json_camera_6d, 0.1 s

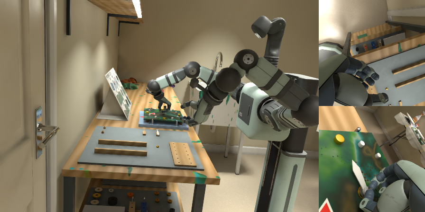R 27 47 1670, -11 96 26, 91 0 41, 0, tips 15 32 88, 16 45 88, 5 37 54, -9 35 49. L 81 22 903, -62 -1 78, -6 -100 -6, 25, tips 12 -21 105, 18 -58 106, 4 -58 106, -10 -58 102. Base. Camera 500, 9 -97 -24
{"right": {"position": [0.027, 0.047, 1.670], "rotation": [-0.391, -0.280, 0.877, 0.913, -0.001, 0.407], "gripper": 0.000, "thumb": [0.015, 0.032, 0.088], "index": [0.016, 0.045, 0.088], "middle": [0.005, 0.037, 0.054], "ring": [-0.009, 0.035, 0.049]}, "left": {"position": [0.081, 0.022, 0.903], "rotation": [-0.778, 0.085, -0.622, -0.062, -0.996, -0.060], "gripper": 0.025, "thumb": [0.012, -0.021, 0.105], "index": [0.018, -0.058, 0.106], "middle": [0.004, -0.058, 0.106], "ring": [-0.010, -0.058, 0.102]}, "base": [0.000, 0.000, 0.000]}

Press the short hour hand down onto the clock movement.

{"right": {"position": [0.027, 0.047, 1.670], "rotation": [-0.396, -0.267, 0.878, 0.912, -0.007, 0.409], "gripper": 0.000, "thumb": [0.015, 0.037, 0.088], "index": [0.016, 0.042, 0.088], "middle": [0.005, 0.038, 0.054], "ring": [-0.009, 0.035, 0.047]}, "left": {"position": [0.079, 0.022, 0.905], "rotation": [-0.778, 0.086, -0.622, -0.063, -0.996, -0.058], "gripper": 0.025, "thumb": [0.012, -0.020, 0.105], "index": [0.018, -0.058, 0.106], "middle": [0.004, -0.058, 0.106], "ring": [-0.010, -0.058, 0.102]}, "base": [0.000, 0.000, 0.000]}
